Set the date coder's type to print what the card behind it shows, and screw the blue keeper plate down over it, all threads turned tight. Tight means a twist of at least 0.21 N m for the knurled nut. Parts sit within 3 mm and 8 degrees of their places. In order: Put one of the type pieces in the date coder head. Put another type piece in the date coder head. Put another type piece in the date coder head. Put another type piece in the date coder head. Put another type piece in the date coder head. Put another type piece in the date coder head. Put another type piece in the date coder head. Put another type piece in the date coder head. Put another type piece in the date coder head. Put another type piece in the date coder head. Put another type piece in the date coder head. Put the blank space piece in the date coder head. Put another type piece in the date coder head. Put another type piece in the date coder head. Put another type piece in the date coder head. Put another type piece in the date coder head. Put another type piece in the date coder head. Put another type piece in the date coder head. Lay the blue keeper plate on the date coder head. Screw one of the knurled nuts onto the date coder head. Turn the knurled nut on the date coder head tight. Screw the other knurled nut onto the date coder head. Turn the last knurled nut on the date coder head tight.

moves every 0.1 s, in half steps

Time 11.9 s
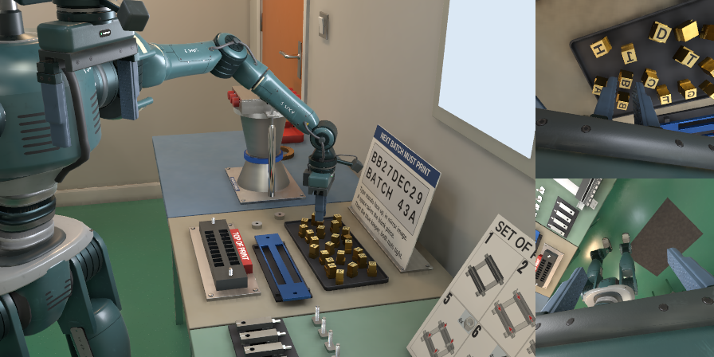C522 R449558431500600500454500411110e381516404 L533675616500600500474500403023e474573623

L499524498
L500534500
L500526500
L500514500
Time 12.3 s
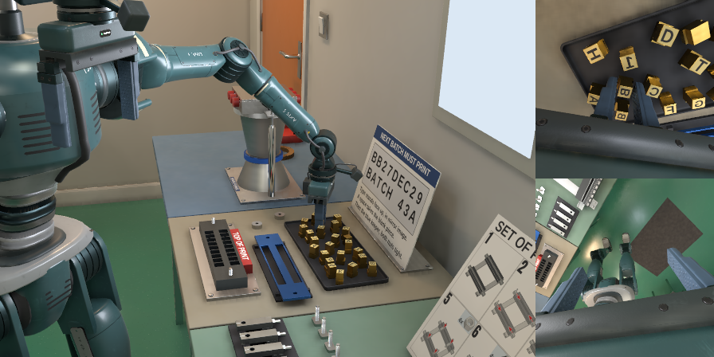C522 R449558431500600500454500411110e381516404 L533681616500600500474500403023e477575620

hold
L500500500500500500477
hold
L500500500
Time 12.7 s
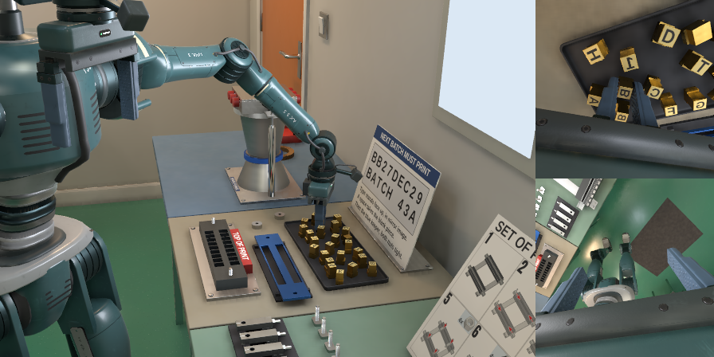C522 R449558431500600500454500411110e381516404 L533681616500600500474500403017e477576620

hold
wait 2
L500498500
L500486500
L500468500
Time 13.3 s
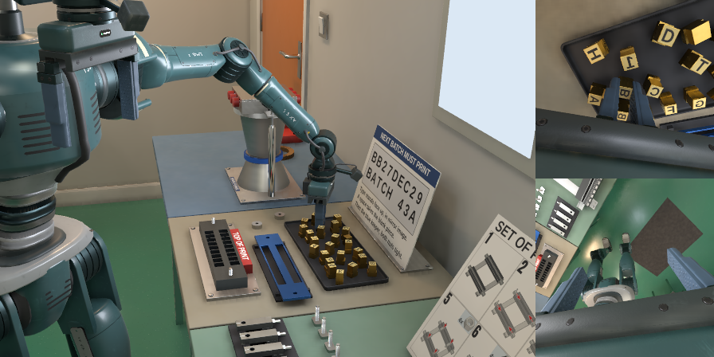C522 R449558431500600500454500411110e381516404 L533680616500600500474500403015e477575621

L500456500
L498452497
L490468490500506500500
L476488479500514500500
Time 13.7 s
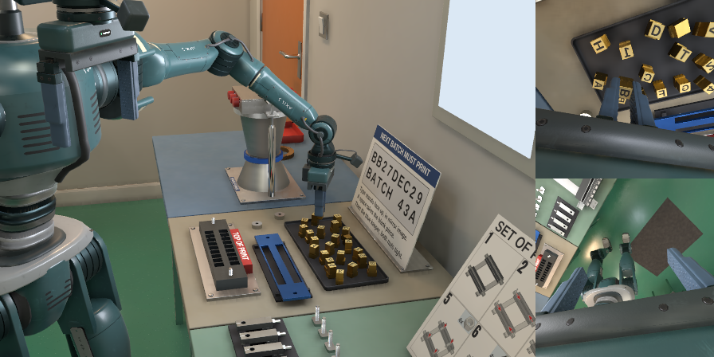C522 R449558431500600500454500411110e381516404 L532671615500600500472500404015e472572625

L454498457500526500500
L435500436500540500500
L417500421500550500500
L405500412500556500500
